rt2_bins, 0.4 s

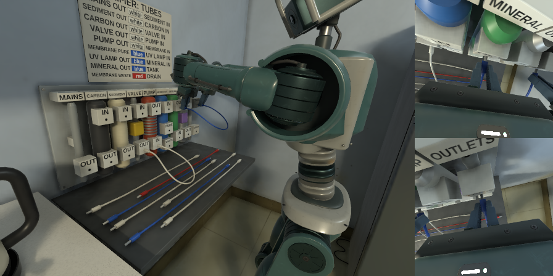R 590 -294 279, 41 0 -91, -2 -100 -1, 13. L 592 -137 279, 40 -19 -90, 0 -98 21, 13. Base. Camera -8 631 427, 49 -82 -30, -85 -52 4

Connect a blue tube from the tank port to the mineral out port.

0 138 128 127 128 124 128 254 139 127 127 128 125 129 255 128 128 128
